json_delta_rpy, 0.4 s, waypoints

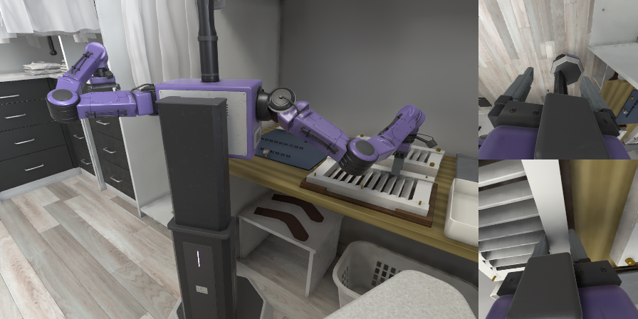R 240 -686 60, 0 0 -100, 93 -37 0, 40. L 147 535 290, 0 0 -100, 77 -64 0, 94. Base. Camera -827 -352 528, 88 26 -40, 27 -96 -2

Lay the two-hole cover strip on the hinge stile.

{"right": {"position": {"x": 0.5, "y": 0.0, "z": -1.6}, "grip": 0.59}, "left": {"position": {"x": 0.0, "y": 0.1, "z": 0.0}}}
